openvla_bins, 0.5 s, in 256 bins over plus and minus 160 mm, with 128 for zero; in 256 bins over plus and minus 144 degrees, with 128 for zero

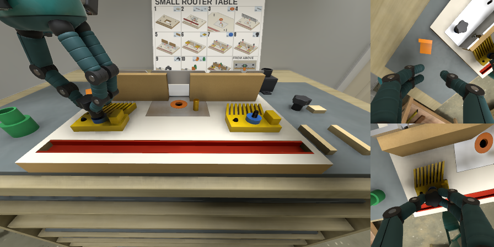R -152 -40 194, 2 78 62, 98 10 -15, 21, tips 0 -20 145, 12 19 146, -12 19 147. L -303 -209 268, -1 79 61, 61 48 -62, 31, tips 0 24 145, 12 -24 147, -12 -24 147. Base. Head 0 38. Camera 179, 0 -79 -62

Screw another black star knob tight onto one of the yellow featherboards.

129 127 129 128 173 163 13 128 128 128 128 128 128 128 128 128 128 128 128 128 128 128 63 128 128 128 128 128 128 128 128 128 128 128 128 128 128
